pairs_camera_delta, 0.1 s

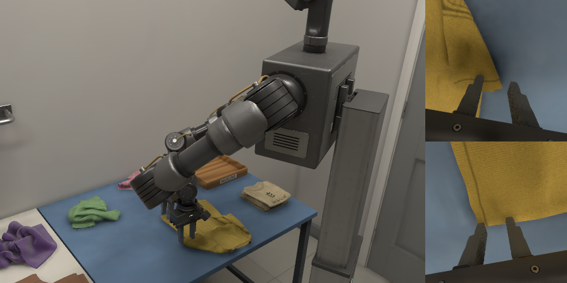R -177 277 1595, -13 93 36, 64 35 -68, 29. L -91 336 1459, -4 90 43, -80 23 -56, 36. Base. Camera 1755, 4 -91 -41

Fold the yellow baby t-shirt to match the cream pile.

R: position x=-8 y=+6 z=+7 rotation rx=-0.4 ry=+0.2 rz=-0.5 | L: position x=-5 y=+5 z=+7 rotation rx=-0.6 ry=-2.4 rz=-0.9 | base forward=+0 left=+0 turn_left=+0.0
